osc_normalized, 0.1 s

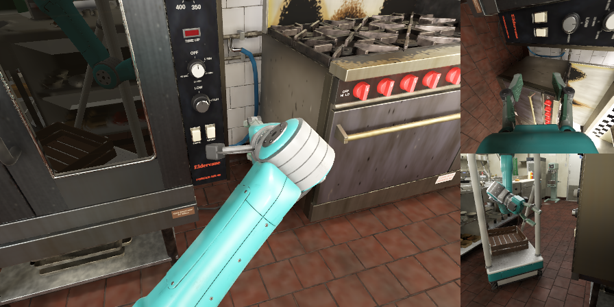R 989 -45 908, 68 58 -45, 34 29 89, 56. Camera 538 -258 1225, 70 42 -57, 49 -87 -4

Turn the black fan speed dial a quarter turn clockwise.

[0.003, 0.093, 0.020, 0.072, -0.076, 0.018, -0.09]
